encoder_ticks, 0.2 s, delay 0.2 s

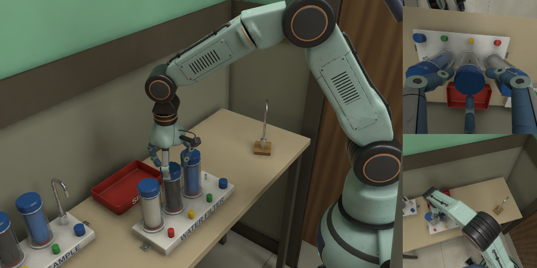R joints -10 17 97 -2 57 -33, 471 84 997, 0 0 -100, 71 70 0, 65, tips 0 -40 146, 35 20 146, -35 20 146. Torso joints 243. Base. Camera 125 817 1619, 27 -80 -54, -95 -31 -2
1932,2243,3151,2023,2693,1671,65,0,-40,146,35,20,146,-35,20,146,243,0,0,2048

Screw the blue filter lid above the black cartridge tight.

1932,2242,3151,2023,2693,1086,64,0,-40,146,35,20,146,-35,21,146,243,0,0,2048
